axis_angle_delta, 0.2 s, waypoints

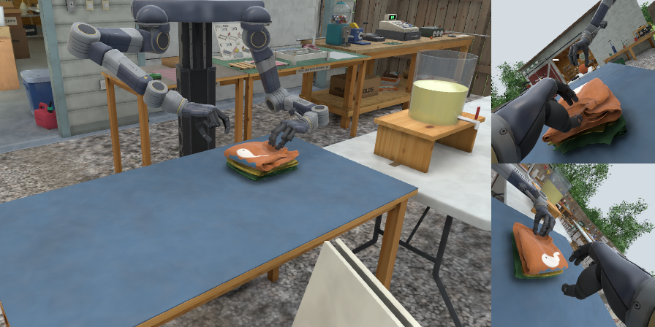R 492 -73 152, 26 41 -87, 24 85 47, 50, tips 15 14 125, 24 80 126, 7 79 126, -10 40 66, -21 39 60. L 443 165 70, 20 -65 -74, -36 65 -67, 28, tips 15 -26 124, 24 -69 126, 6 -69 126, -10 -40 66, -21 -39 60. Base. Camera 1773 -440 639, -86 32 -41, 33 94 3

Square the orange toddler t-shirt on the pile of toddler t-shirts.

right position: 0.0 0.0 0.0; gripper: 5.0; thumb: 0.0 0.0 0.0; index: 0.0 0.0 0.0; middle: 0.0 0.0 0.0; ring: 0.0 0.0 0.0; little: 0.0 0.0 0.0
left position: 0.0 -0.1 -0.1; rotation: 0.91 0.35 0.23 0.1; gripper: 4.5; thumb: -0.2 1.7 0.1; index: 0.0 0.0 0.0; middle: 0.0 0.1 0.0; ring: 0.0 -0.1 0.0; little: 0.0 0.0 0.0
base: 0.0 0.0 0.0
